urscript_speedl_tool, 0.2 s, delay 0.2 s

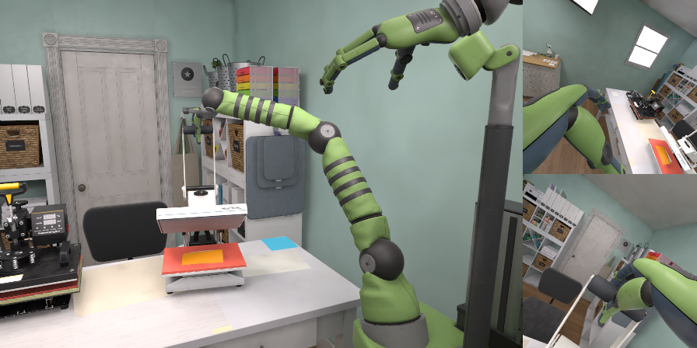R -240 122 1422, -18 85 49, -29 -52 80, 24, tips 15 21 147, 22 58 142, 6 62 142. L 168 -33 641, -33 64 69, 90 0 43, 118, tips 15 27 141, 23 -110 144, 6 -110 144. Camera 681, 0 18 98, 100 0 0

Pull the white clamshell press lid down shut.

speedl(in_tool([0.000, -0.017, -0.005, -0.05, -0.02, -0.01]), a=5) # right
rq_move(255) # right
set_thumb([-0.001, 0.023, -0.010]) # right
set_index([-0.004, -0.018, -0.002]) # right
set_middle([0.000, -0.019, -0.002]) # right
speedl(in_tool([0.000, 0.000, 0.000, 0.00, 0.00, 0.00]), a=5) # left
rq_move(0) # left
set_thumb([0.000, 0.000, 0.000]) # left
set_index([0.000, 0.000, 0.000]) # left
set_middle([0.000, 0.000, 0.000]) # left
